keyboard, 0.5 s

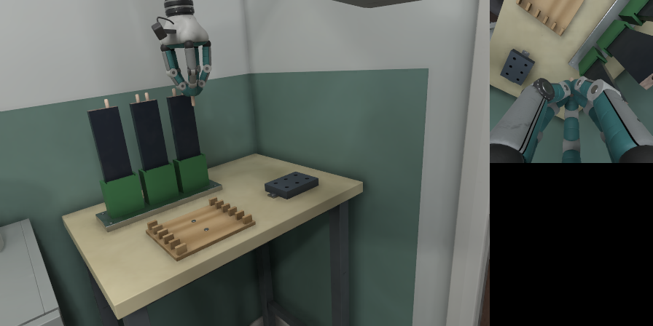R -125 64 760, 0 100 0, -33 0 94, 2, tips 0 -8 147, 8 -3 147, 5 8 147, -5 7 149, -9 -2 147. Base. Camera 337, -3 31 95, 99 10 0

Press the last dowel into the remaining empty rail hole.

> a107 r30 s31 z10 middle 1 -1 -1
